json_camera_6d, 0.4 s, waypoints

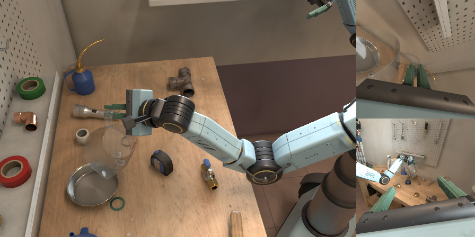R 376 -368 1093, -82 47 -33, -56 -79 26, 110. L -177 -20 909, -84 -5 53, 2 -100 -7, 9. Camera 913, -1 -68 -73
{"right": {"position": [0.376, -0.368, 1.093], "rotation": [0.139, -0.396, -0.907, -0.561, -0.787, 0.258], "gripper": 0.110}, "left": {"position": [-0.177, -0.020, 0.909], "rotation": [-0.535, 0.047, -0.844, 0.019, -0.998, -0.067], "gripper": 0.009}}

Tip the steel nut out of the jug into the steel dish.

{"right": {"position": [0.376, -0.368, 1.093], "rotation": [0.140, -0.396, -0.907, -0.562, -0.786, 0.257], "gripper": 0.110}, "left": {"position": [-0.233, -0.030, 0.934], "rotation": [-0.496, 0.315, -0.809, -0.014, -0.935, -0.355], "gripper": 0.000}}
